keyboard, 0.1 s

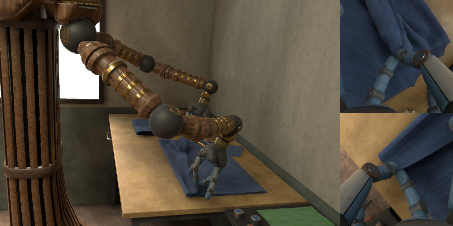R 165 626 1225, -42 90 -10, 88 43 20, 0, tips 0 -9 180, 116 0 177, 0 10 179, -115 0 177. L 153 575 1739, -35 93 -8, -91 -36 -21, 0, tips 0 10 180, 116 0 177, 0 -9 180, -116 0 177. Base. Camera 1484, 2 26 97, 100 -7 0

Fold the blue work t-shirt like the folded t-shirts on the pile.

R> d2 f2 j1 L> d4 f7
